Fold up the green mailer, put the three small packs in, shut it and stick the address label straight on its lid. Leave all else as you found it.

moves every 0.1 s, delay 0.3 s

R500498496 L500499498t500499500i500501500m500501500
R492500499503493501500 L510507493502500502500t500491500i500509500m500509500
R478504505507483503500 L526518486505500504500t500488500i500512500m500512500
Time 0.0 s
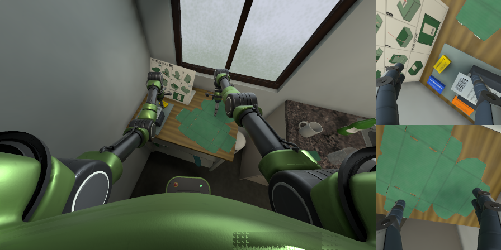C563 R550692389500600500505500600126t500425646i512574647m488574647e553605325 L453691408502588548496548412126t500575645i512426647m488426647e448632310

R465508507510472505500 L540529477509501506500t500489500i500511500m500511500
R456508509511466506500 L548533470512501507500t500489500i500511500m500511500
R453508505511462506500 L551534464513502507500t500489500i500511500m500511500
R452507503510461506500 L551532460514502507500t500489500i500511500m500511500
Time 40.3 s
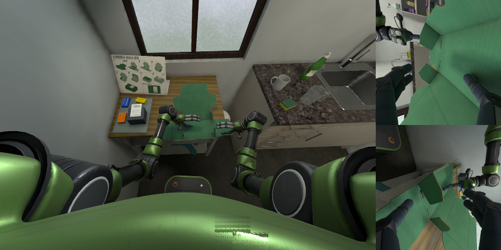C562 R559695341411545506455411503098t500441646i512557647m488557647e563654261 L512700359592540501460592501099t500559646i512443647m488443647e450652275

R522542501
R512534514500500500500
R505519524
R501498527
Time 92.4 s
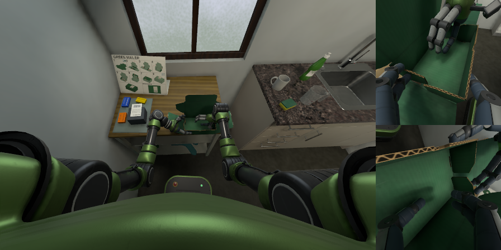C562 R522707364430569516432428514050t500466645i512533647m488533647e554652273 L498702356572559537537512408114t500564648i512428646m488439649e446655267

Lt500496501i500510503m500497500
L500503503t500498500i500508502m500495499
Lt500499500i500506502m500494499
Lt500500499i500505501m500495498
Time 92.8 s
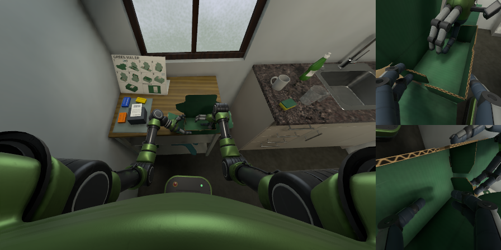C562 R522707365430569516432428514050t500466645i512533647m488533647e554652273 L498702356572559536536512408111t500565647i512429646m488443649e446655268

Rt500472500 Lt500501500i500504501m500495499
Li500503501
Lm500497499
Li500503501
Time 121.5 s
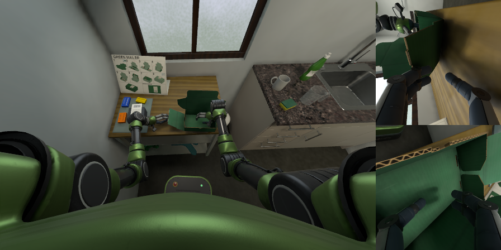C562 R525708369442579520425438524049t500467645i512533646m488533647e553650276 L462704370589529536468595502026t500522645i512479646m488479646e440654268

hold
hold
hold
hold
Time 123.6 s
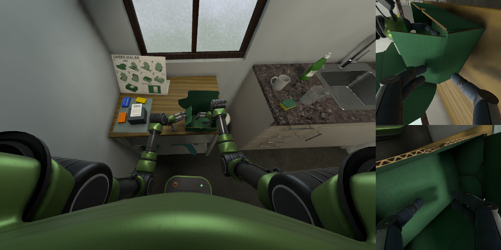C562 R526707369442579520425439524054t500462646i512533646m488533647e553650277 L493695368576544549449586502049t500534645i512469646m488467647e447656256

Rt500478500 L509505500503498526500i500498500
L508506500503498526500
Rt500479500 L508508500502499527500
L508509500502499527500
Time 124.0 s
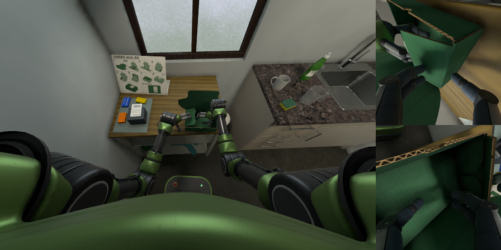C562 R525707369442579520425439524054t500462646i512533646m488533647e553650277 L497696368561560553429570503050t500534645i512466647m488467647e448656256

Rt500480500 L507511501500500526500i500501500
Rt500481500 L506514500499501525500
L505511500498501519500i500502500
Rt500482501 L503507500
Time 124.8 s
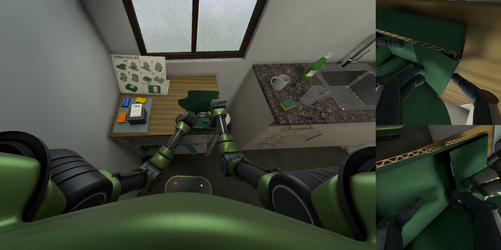C562 R525707369442579520425439524052t500464645i512533646m488533647e552650277 L499702368527580554405530504050t500534645i512465647m488467647e455654264

Rt500482501 L499502500500500501500t500496500i500501500m500504500
Rt500483501 L499508500498500508500t500495500m500505500
L499515501497501515500t500495500i500501500
L499520501496501522500t500495500i500501500m500505500
L499521501496501525500t500495500m500505500
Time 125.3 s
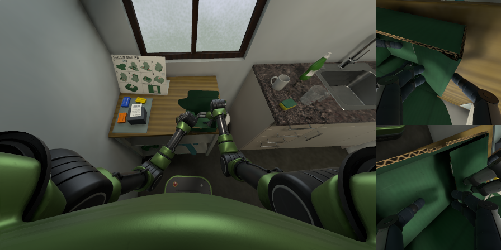C562 R525707369442579520425439524051t500464646i512533646m488533647e552650277 L499702368527580554404529504050t500533645i512465647m488467647e455654265

Rt500484501 L498518501496500527500t500495500m500505500
L498514500496500526500t500495500m500499500
L496510500497500520500t500495500m500499500
L495507500t500495500
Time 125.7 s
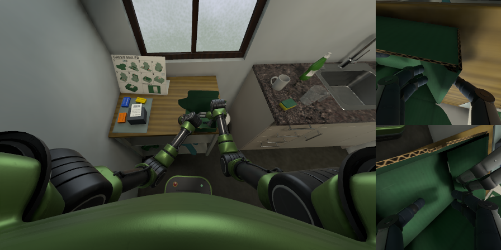C562 R525707369442579520424439524051t500465646i512533646m488533647e552650277 L499707368512585551401511504041t500527645i512465647m488473647e460653269

L495504500499500506500t500495500
Rt500484501 L493505500t500495500i500500501
Lt500495500
Lt500495498i500506500m500505499
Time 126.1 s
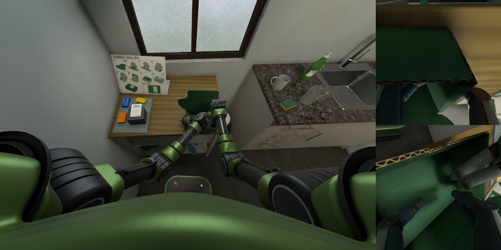C562 R525707369442579519425439524051t500465646i512533646m488533647e552650276 L497710368492587548401489504035t500521645i512465646m488472647e466650275

Lt500483492i500518497m500517495
Lt500473484i500529493m500527491
Lt500472483i500529493m500528490
Rt500485501 Lt500473484m500526491
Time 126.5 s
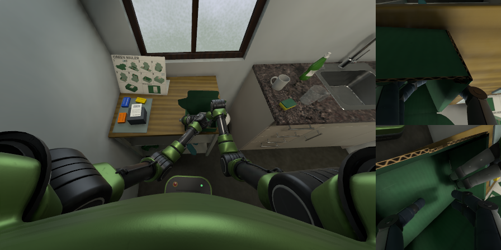C562 R525707369442579520425439524051t500465646i512533646m488533647e552650277 L497710369491587548401487504033t500517646i512462646m488471647e466650275

Lt500475486i500515496
L503500498500500499500t500477488i500508498m500517494
L503500498500500495500
L502500498500500491500m500518493
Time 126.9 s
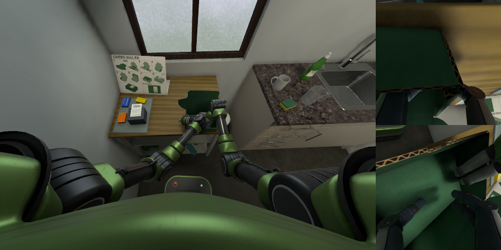C562 R526707368443580519424439525051t500465646i512533646m488533647e552650276 L495711369489587547401486504004t500506640i512484642m488486643e466650275

Rt500486501 L501500499499500487500i500509497
L500499499499500485500m500519492
Rt500487501 L500499499499500484500
Rt500487502 L500498499500500483500
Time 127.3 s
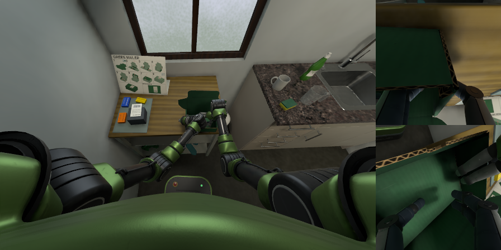C562 R526707368443580519424440524051t500464646i512533646m488533647e552650276 L495711368492588547401489504004t500506641i512484643m488486644e465651274

L500498499500500482500t500479488m500521490
Rt500487502 L500498500500500481500
L499498500499500480500
Rt500487501 L499497500499500479500t500480489m500523489
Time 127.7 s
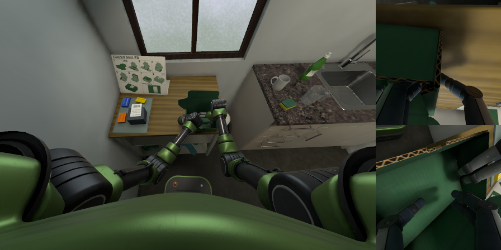C562 R526707368443580519424440524051t500465646i512533646m488533647e552650276 L495711368505588546400504504003t500505641i512484643m488485645e461652271

L498497500500500478500
L498496500500500478500t500482489i500510496m500525487
L499496500500499483500
hold
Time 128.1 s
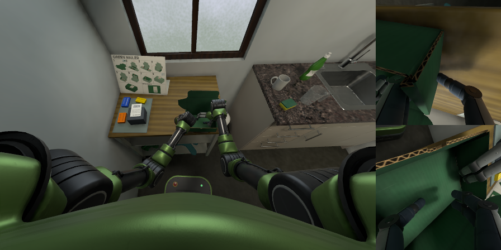C562 R526707368443580519424440525050t500465646i512533646m488533647e552650276 L494711368522586545403523504003t500503640i512484644m488483646e456654267

L500495501501499494500t500483491m500527486
hold
Rt500487501
hold
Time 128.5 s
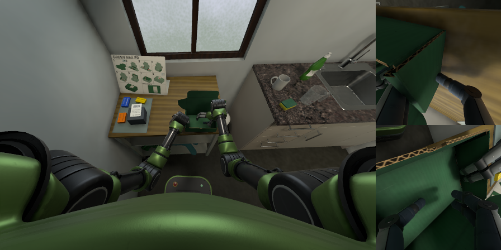C562 R526707368443580519424439525050t500466646i512533646m488533647e552650276 L494711368537582545408540504003t500503640i512484644m488482646e453655264

Lt500483491m500528485
hold
hold
Rt500486501
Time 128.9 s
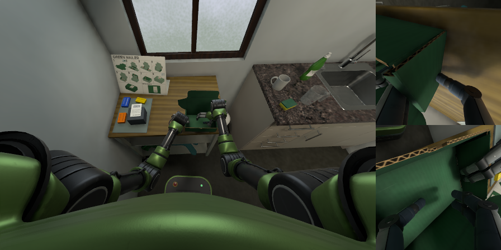C562 R526707368443580519424439525050t500466645i512533646m488533647e552650276 L494711368538581545409541504003t500503641i512484644m488482646e452655264

hold
L501497499500499502500t500488494i500506497m500522488
L502497499501499509500t500491497i500503499m500520490
Rt500485502 L502497499501499516500t500493498i500501499m500518491
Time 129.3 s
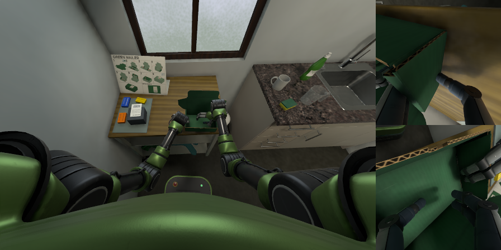C562 R526707368443580519424439524049t500466645i512533646m488533647e552650276 L494711368538581545409541504003t500503641i512484644m488482646e452655264

L503498499501500521500t500495499i500500499m500520490
R496506498 L503498499501500520500i500499500m500518491
R494505499 Lt500490497i500502500m500520491
R491503500 Lt500491497i500505499m500517492
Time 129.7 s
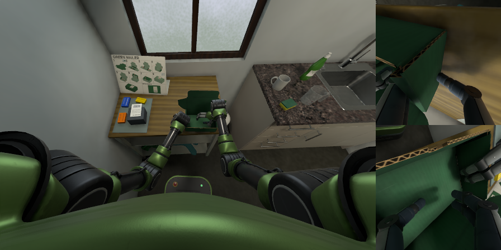C562 R526708368443580519424439524050t500466645i512533646m488533647e552650276 L494711368532583545406534504004t500505642i512484644m488483646e454654265

R487500501
R483496502t500488501 Li500503499m500516493
R480489503t500491500
R486488505500502502500t500494500 Lm500515493
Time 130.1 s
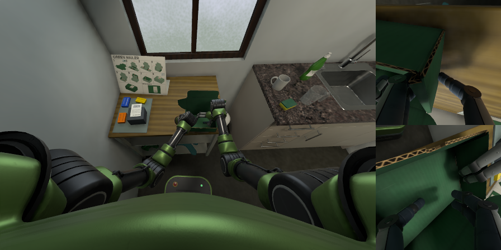C562 R525707369443580519424439525052t500464646i512533646m488533647e552650276 L494710368518587546402517504004t500506644i512484644m488485645e457653268

R498491508501505503500t500499500
R511496511502508504500t500508499 Lt500490497i500504499m500517493
R519501513502510505500t500511499 Lt500495499i500502500m500512495
R522504514502510505500t500510499
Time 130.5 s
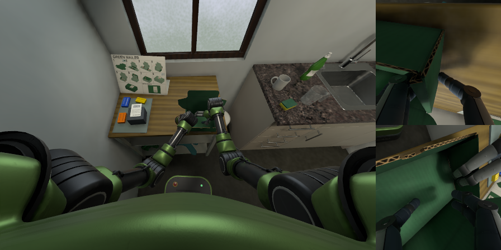C563 R520705369442579519425439525062t500454647i512533646m488533647e551649277 L495710368517587546402517504004t500506644i512484644m488485645e457653267

R523505514502511504500 Li500503499
R515504512502509503500t500503500 L494501498
R500503505501506502500 L486500497
R486500500 L478500496
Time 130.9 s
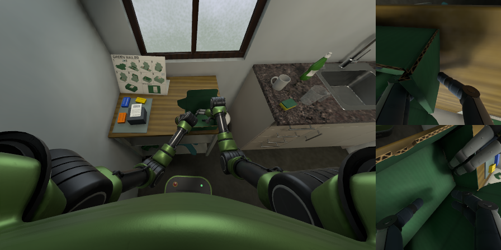C563 R524704373441576526430435530053t500463646i512533646m488533647e552649278 L494710368517587546402517504005t500505644i512482645m488484646e457653267

R476499497 L473500496t500493497i500505498m500514494
R472499495500501500500 L471500496t500495498i500504499m500512495
R471500495 L471500495t500494498m500513495
R471500495500501500500 L471500495t500495498
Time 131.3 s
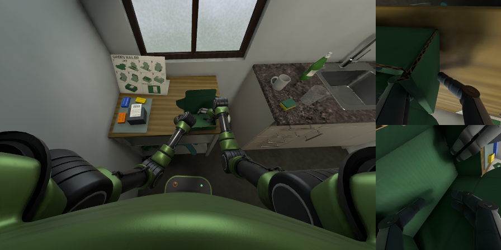C563 R526706376441574531434433535050t500466646i512533646m488533647e553649278 L491710367517587546402517504005t500505644i512482645m488484646e455654266

R471499495 L471500495500501501500i500504498
R476499495 L476500496t500494498i500506498m500514494
R484499496 L484500497t500495498i500504498m500513495
Li500505498
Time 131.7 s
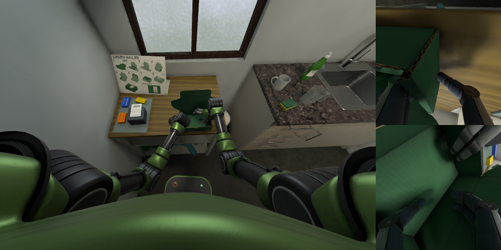C563 R518705375441574532435433536050t500466646i512533646m488533647e551649278 L483710366517587546402517504005t500505644i512482645m488484646e452655262

Lt500493497i500506498m500514494
Lt500495498i500504498m500513494
hold
Li500505498
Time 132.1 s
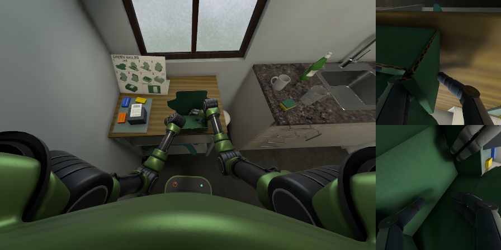C563 R512705374441574532435433536050t500466646i512533646m488533647e549649277 L477710365517587546401516505005t500505644i512483644m488484646e450655260

Lm500512495 B503503502
B513510508
B526520516
L498502503500500499500 B536528523
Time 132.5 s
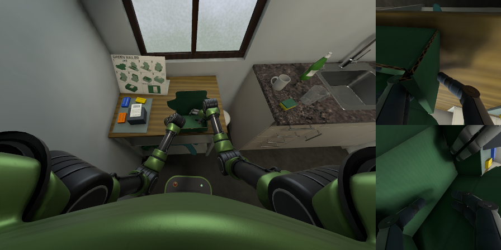C563 R512705374441574532435433536050t500466646i512533646m488533647e549649277 L477710365517587546401516505004t500505644i512483644m488484646e450655259

Lt500493497i500505498m500514494 B539531525
L497502503t500492497i500507498m500515494 B536528523
Lt500491496i500508497m500516493 B527521517
Li500509497 B513510509
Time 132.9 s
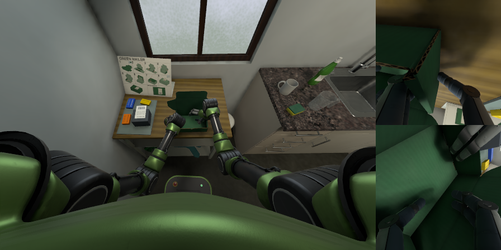C562 R511705375441574532435433535050t500466646i512533646m488533647e547649280 L475710367516587546401516505005t500505644i512483644m488484646e448655262

Lt500492497m500517493
hold
hold
hold
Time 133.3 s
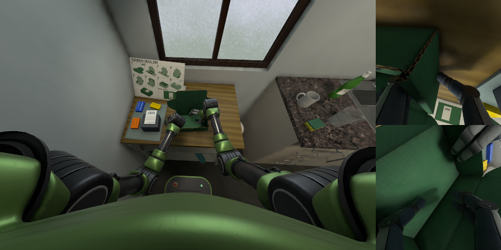C563 R513706372442575532435434536050t500466646i512533646m488533647e551649274 L478710364518587546402517505004t500504644i512483644m488484646e452655256

hold
hold
hold
hold
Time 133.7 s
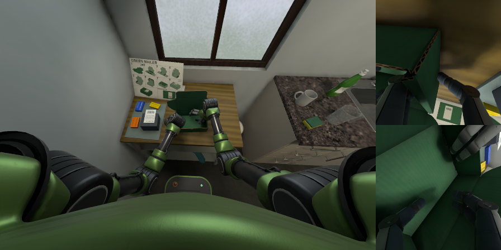C562 R511705375441574532435433536050t500466646i512533646m488533647e548649279 L476710366516587546401516505004t500505644i512483644m488484646e449655261

hold
hold
R500500500
hold
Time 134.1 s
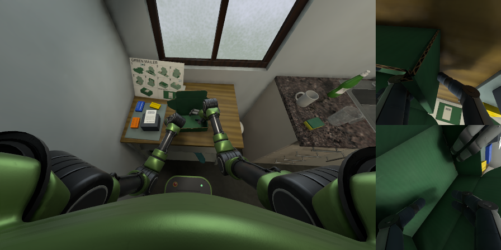C563 R512705374441574532435433536050t500466646i512533646m488533647e549649277 L477710365517587546401516505004t500505644i512483644m488484646e450655259

hold
R498498496500495499500 L500499499t500493497i500507497m500514494
R495497492499489497500 Lt500497499i500503499m500506498
R493496489499485496500 Lt500501500i500499500m500499500
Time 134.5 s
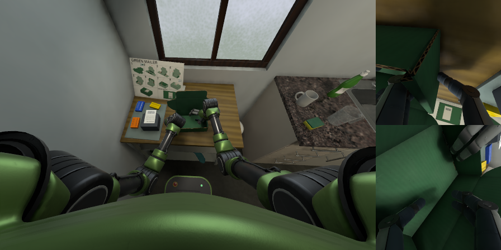C563 R512706374441574532435433536050t500466646i512533646m488533647e549649277 L477710365517587546401516505004t500505644i512483644m488484646e450655259

R492496488499483496500 L501497499t500502500i500498500m500498500
R491496488499482496500 L504487499504497499500t500503500i500497500m500497500
R491495488499482496500 L509475498507494498500t500504500i500496500m500497500
R494496491499487497500 L512465497510492497500t500519500i500488501m500490500
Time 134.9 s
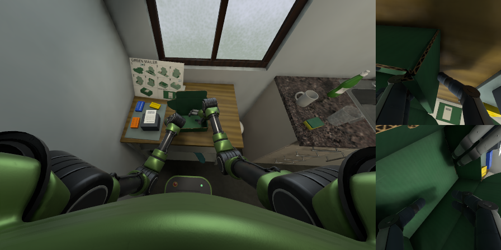C563 R511705372440576527431435531050t500466646i512533646m488533647e548649278 L477710365517587546401516505005t500506644i512483644m488483646e450655259

R497499494 L513461497510491495500t500525501i500480502m500483500
R499505497 L510463498505494488500i500484502m500487500
R500511498 L506465501499498479500i500491501m500493500
R500515499 L502469503493502471500t500505500i500500501
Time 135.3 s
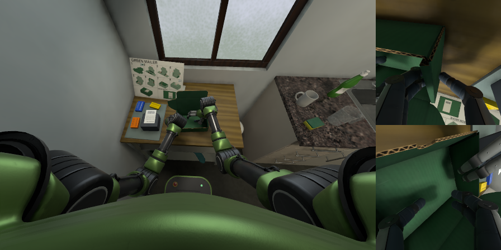C563 R508704369440578515424438518050t500466646i512533646m488533647e547648279 L479704365516584551402518502016t500512645i512478645m488479647e450656258

R500517499 L500471504489505466500i500504500
R500513499 L501475505486507464500
L503479506483509464500
Rt500495501 L506484507482511465500
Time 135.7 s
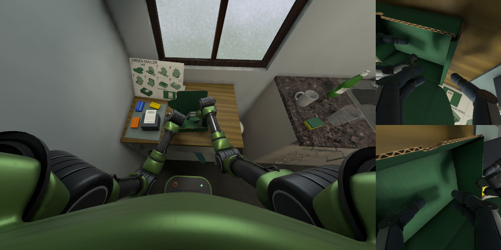C563 R508707368440579513423438516050t500466646i512533646m488533647e547648280 L481694365528580554406534497051t500533645i512463647m488467647e449656257

Rt500492501 L508488508481512467500
Rt500490502 L508494507482511472500
Rt500489502 L506500506485509477500
Rt500487502 L504507503
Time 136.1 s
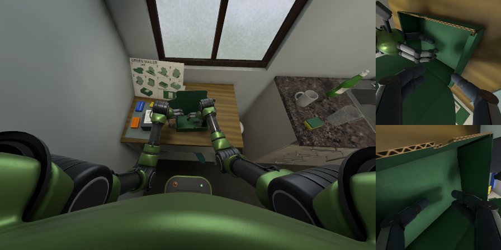C562 R508709369440579513423439516044t500472644i512533646m488533647e547648280 L483687367560571537425566495050t500534645i512467647m488467647e448655264

Rt500486502 L502513501495503492500
Rt500485502 L501515500
Rt500484502 L500516500
Rt500483503 L501515500
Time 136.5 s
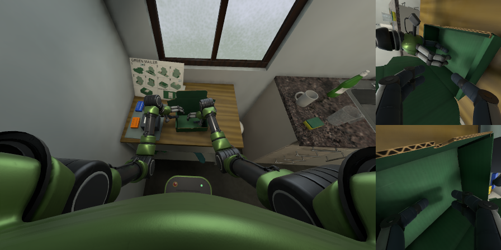C562 R508709369440579513423439516044t500472644i512533646m488533647e547648280 L486686369580557519444582489050t500534645i512467647m488467647e446652274

Rt500483503 L501516500
Rt500482502 L501514500t500507501
Rt500482502 L502512500t500511502
Lt500516503
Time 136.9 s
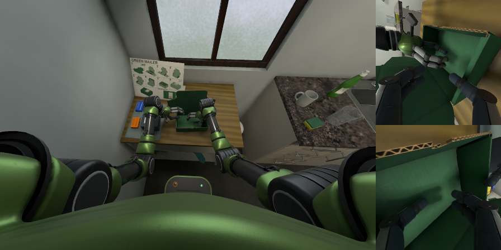C562 R508709369440579513423439516046t500470644i512533646m488533647e547648281 L486690369582555517447584489044t500528644i512467647m488467647e446652276

Rt500482502 Lt500519504
Rt500481501 Lt500522504
Rt500480501 Lt500524504
Lt500526503
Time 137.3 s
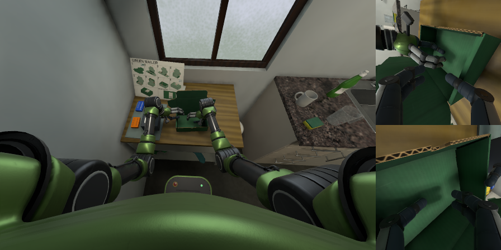C562 R508708370440579514423439516047t500469645i512533646m488533647e547648282 L485691370581556518446583489038t500522643i512467647m488467647e446652277

Rt500479501 L503509500t500528503
L503501500t500530502
Rt500478501 L502490500500499497500t500531502
L497475501498497490500t500530501
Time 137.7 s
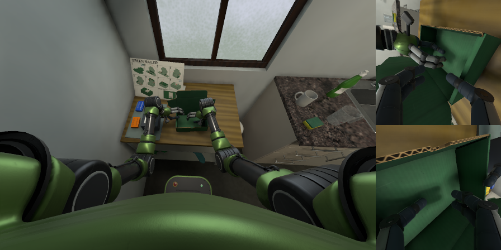C562 R508708370440579514423439516047t500468645i512533646m488533647e547648282 L485691370581556518445583489040t500524644i512467647m488467647e446652277

R501507498499500500500t500477501 L491461502497493483500t500526499
R501507498t500476501 L485448504494488476500
L486438506492484472500t500501499
Rt500475501 L492435510486480473500t500483500
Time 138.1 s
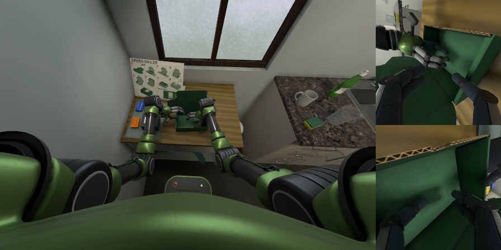C562 R507708370440579513423438516047t500469645i512533646m488533647e547648281 L486688370582554518447584488056t500540647i512467647m488467647e446652276

L499434514481477475500t500479500
R502508498t500475500 L505434518477476477500t500483500
L508437519476476480500
Rt500475500 L507454514482483485500t500496500
